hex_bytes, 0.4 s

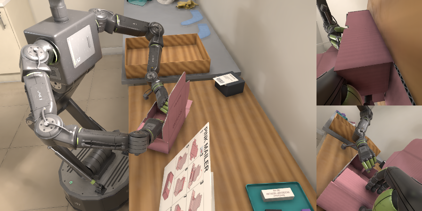R -43 779 781, 15 91 39, 31 -41 85, 37, tips 15 21 124, 21 72 125, 4 75 125, -12 78 121, -27 80 109. L 61 823 969, 79 50 -36, 31 18 93, 0, tips 15 -37 105, 19 -51 109, 6 -46 62, -10 -43 56, -22 -42 51. Base. Camera 1639, -2 62 78, 100 3 0

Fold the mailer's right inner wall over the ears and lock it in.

7FD81487CBAC8018087C78027DE7FC7FC8047FC8008008008008008008008008007FF806800800800800FFF8008008008008008008008008008008008008008008007FF801803
